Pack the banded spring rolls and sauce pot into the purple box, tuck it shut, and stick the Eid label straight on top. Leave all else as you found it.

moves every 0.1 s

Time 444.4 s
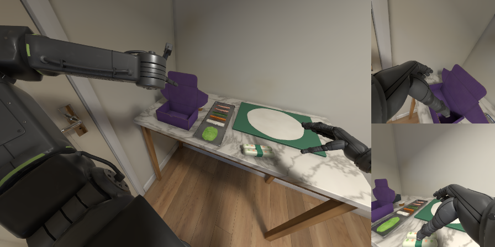C539 R601576322439555557540459582081t513490603i518589604m503590605r489590602l476588586e605605218 L483549371545556569585498447081t513510603i518411604m503411605r489410602l476412586e414514303 E540539

R500499499 L500499499
R500498499 L500498499
R500494499e500494501 L500494499e501494501
R500487499e500488500 L499487498e501488501
R499480498e499481500 L499480498e500480501
R499474498e500476500 L499474498e501476501
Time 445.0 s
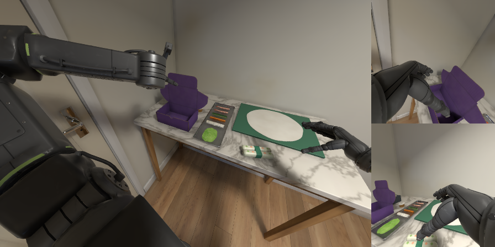C539 R601576322439555557540459582081t513490603i518589604m503590605r489590602l476588586e605604218 L483549371545556569585498447081t513510603i518411604m503411605r489410602l476412586e414514303 E540539

R499469498e501472502 L500469499e501473500
R500469499e501472502 L500469499e501473499
R500472499e501473501 L500471499e501474500
R500474499e500475501 L500473498e501474500
R500474499e500475501 L500474498e501475501
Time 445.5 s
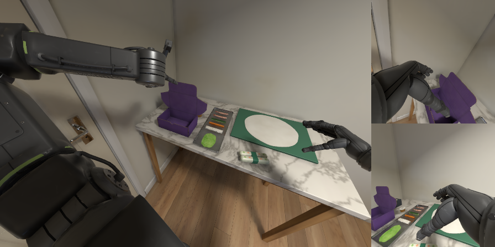C539 R601575322439555557540460582081t513490603i518589604m503590605r489590602l476588586e605604218 L483547371545556569585498447081t513510603i518411604m503411605r489410602l476412586e414513303 E540539

R500475499e500476501 L500475498e501475501
R500476498e500476500 L499476499e501476501
R500476498e500476500 L499475499e501476501
R500474498e500475500 L500474499e501475501
R500475499e500475500 L500475498e501475502
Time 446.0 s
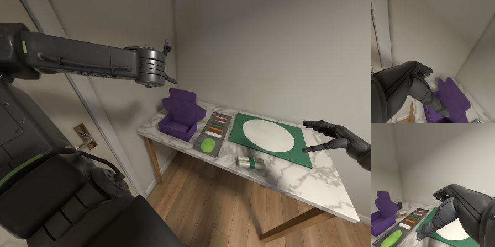C539 R601574322439555557540460582081t513490603i518589604m503590605r489590602l476588586e605603218 L483547371545556569585498447081t513510603i518411604m503411605r489410602l476412586e414512302 E540539

R500474499e500475501 L500474498e501474501
R499475499e500475501 L499475498e501475501
R499475499e499476500 L499475499e501475501
R499475498e500475500 L500475499e501475501
R500475498e500476501 L500475498e501475501
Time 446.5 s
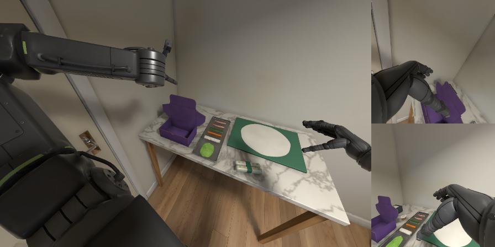C539 R601575322439555557540459582081t513490603i518589604m503590605r489590602l476588586e605604218 L483547371545556569585498447081t513510603i518411604m503411605r489410602l476412586e414513302 E540539

R500476498e500476501 L500475498e501476501
R500478499e499477500 L500477498e501476502
R500482499e498479499 L500482499e501477503
R500488499e498485499 L499488499e501484503
hold
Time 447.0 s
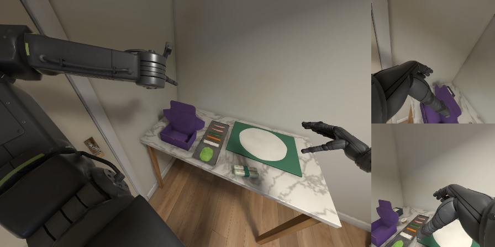C539 R601576322439555557540459582081t513490603i518589604m503590605r489590602l476588586e605605218 L484549371545556569585498447081t513510603i518411604m503411605r489410602l476412586e414514303 E540539

hold
L500499498
hold
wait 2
R500499496500501500500 L502501498499502501500e502496499
R502501494499501500500 L505503497496505502500e503494497
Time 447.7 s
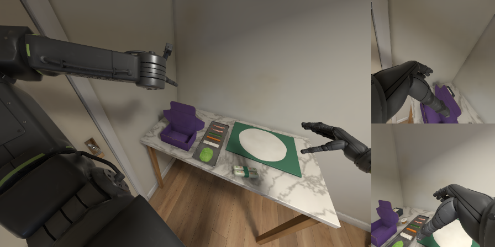C539 R601576322439555557540460582081t513490603i518589604m503590605r489590602l476588586e605605218 L484549371545556569584498446081t513510603i518411604m503411605r489410602l476412586e414514303 E540539

R504503489497503499500 L511508495492510504500e503496499
R506505485495504499500 L516512492489514505500e502500502
R507506481494505499500 L522516490486519506500
R508507479493506499500 L526518489485523507500
R509508478493506499500 L528517488485527506500
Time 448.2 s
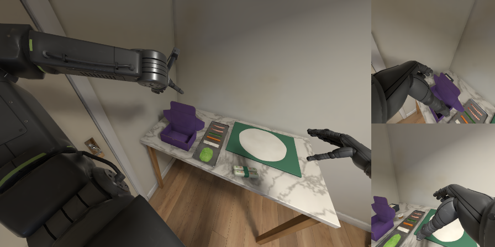C539 R603579317443559556544464582081t513490603i518589604m503590605r489590602l476588586e606605211 L490555368552569551573494432081t513510603i518411604m503410605r489410602l476412586e415514304 E540539

R510508477492507499500 L528516487485529505500
R510509477492506499500 L527513486487530504500
R509508477492506499500 L527510485489530502500
R509508477492506499500 L526506484491531500500
R509508477492507499500 L525503484493531498500
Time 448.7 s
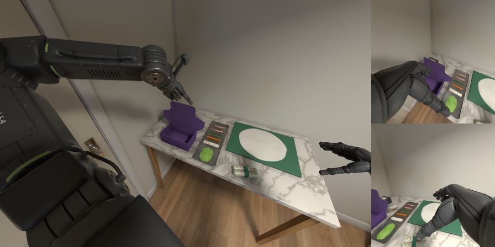C539 R608583306450567554553474581081t513490603i518589604m503590605r489590602l476588586e609603202 L504562360561579507535481408081t513510603i518411604m503410605r489410602l476412586e414520310 E540539

R509508478492507498500 L523499484495532495500
R509508478492506499500 L521496485497531493500
R509508478493506499500 L519493486499531491500
R510508478493506499500 L517492488501530490500
R509509477492506499500 L513496491505528489500
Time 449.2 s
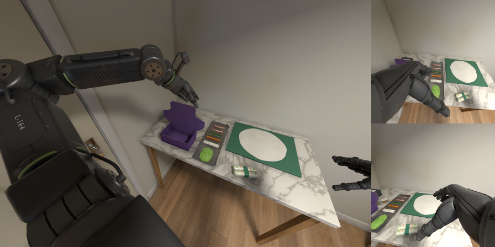C539 R613587296456574551561482578081t513490603i518589604m503590605r489590602l476588586e610601193 L514560353563573473487476404081t513510603i518411604m503410605r489410602l476412586e412533316 E540539

R509509477492507499500 L509504494508526490500
R509509477492507499500 L504520498512523494500
R509508478492507498500e504487479 L502535500515520498500e504578515
R509508478492506499500e506481477 L502550498519518501500e509592511
R510509478492506499500e506481478 L504560496522517503500e510585502
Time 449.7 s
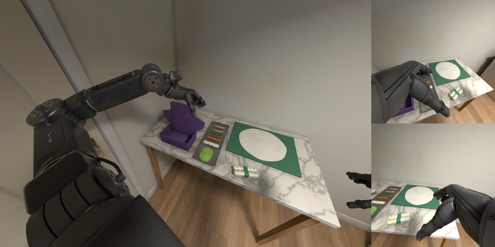C539 R617592287463581546568490572081t513490603i518589604m503590605r489590602l476588586e611597184 L517571352557574465452496412081t513510603i518411604m503410605r489410602l476412586e413562323 E540539

R510509478492506499500e503484480 L506564491524516504500e505562492
R509508478492506499500e503482480 L510561487525516504500e502542490
R508507479493506499500e504478480 L513552483524515503500e501529490
R508507481494505499500 L514543482522513502500
R506505486495504499500 L512530485516510501500
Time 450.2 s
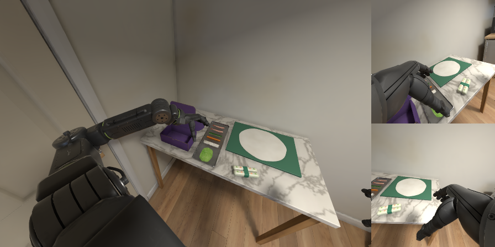C539 R621596278468586540575497566081t513490603i518589604m503590605r489590602l476588586e613588174 L521597348547587483433522429081t513510603i518411604m503410605r489410602l476412586e414583319 E540539

R504503491497503499500 L508519489511507500500
R502501495 L504509494506504500500
R500500497
hold
hold
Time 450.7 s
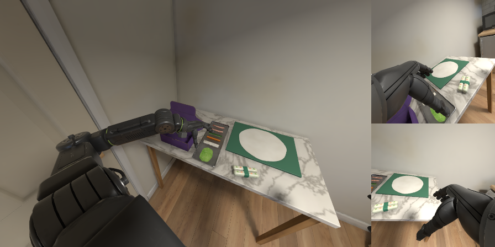C539 R622597275470587538576498565081t513490603i518589604m503590605r489590602l476588586e612586172 L523602346546588489428529437081t513510603i518411604m503410605r489410602l476412586e415586318 E540539

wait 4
R499499498 L498499499
hold
hold
L499500499
hold
hold
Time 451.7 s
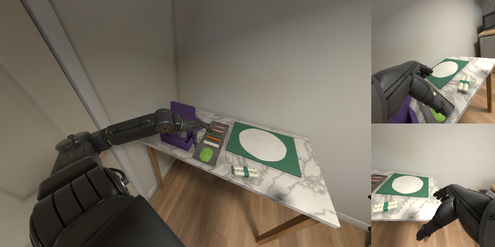C539 R622597275470587538576498565081t513490603i518589604m503590605r489590602l476588586e612586172 L523602346546588489428529437081t513510603i518411604m503410605r489410602l476412586e414586318 E540539

B501499502
B503498508
B506496518
B509494527
R500500500 B512491536
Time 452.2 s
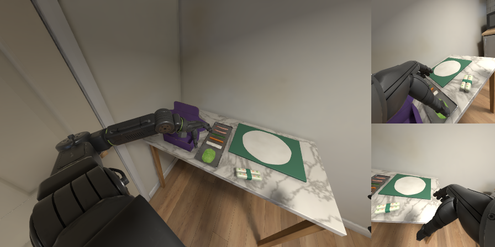C539 R623597275470587538576498565081t513490603i518589604m503590605r489590602l476588586e614586174 L523602346546588489428529437081t513510603i518411604m503410605r489410602l476412586e415586318 E540539

B514489545
B517488553
B520487560
B523485566
B524484572
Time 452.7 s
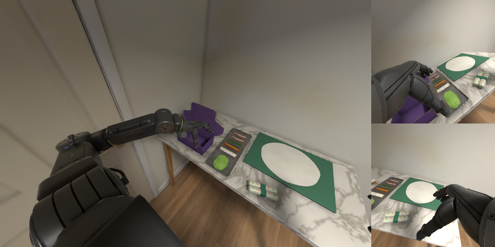C539 R623597275470587538576498565081t513490603i518589604m503590605r489590602l476588586e613586173 L523602346546588489428529437081t513510603i518411604m503410605r489410602l476412586e415586319 E540539

B526483576
B527482580
B528482582
B528482583
B528482583
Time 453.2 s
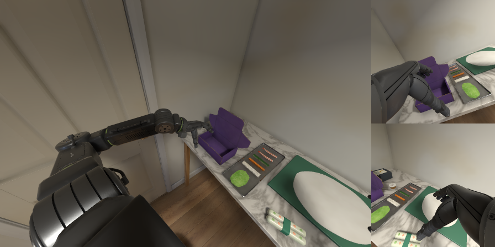C539 R622597275470587538576498565081t513490603i518589604m503590605r489590602l476588586e615586177 L523602346546588489428529437081t513510603i518411604m503410605r489410602l476412586e413586317 E540539

B528482582
B527482580
B526483577
B524484573
B522485567
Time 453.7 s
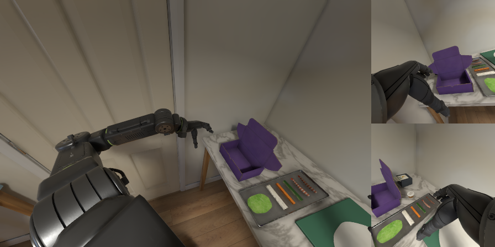C539 R622597275470587538576498565081t513490603i518589604m503590605r489590602l476588586e615586176 L523602346546588489428529437081t513510603i518411604m503410605r489410602l476412586e413586317 E540539

B520486561
B518488554
B516489547
B513491538
B509493529
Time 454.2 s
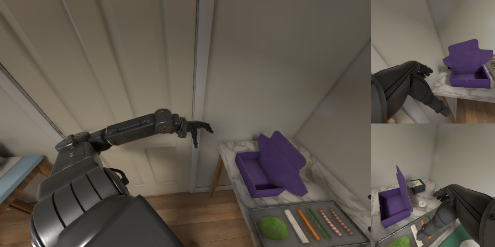C539 R622597275470587538576498565081t513490603i518589604m503590605r489590602l476588586e612586172 L523602346546588489428529437081t513510603i518411604m503410605r489410602l476412586e414586318 E540539

R499499499500500500500 B506495520
B503498510
hold
hold
hold
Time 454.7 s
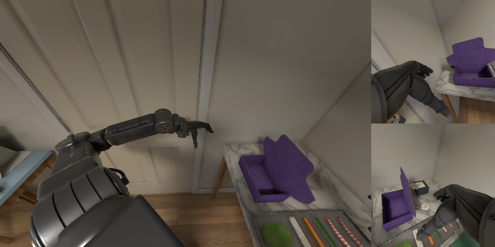C539 R622597275470587538576498565081t513490603i518589604m503590605r489590602l476588586e612586172 L523602346546588489428529437081t513510603i518411604m503410605r489410602l476412586e414586318 E540539

hold
hold
E490503
E466509
E432518
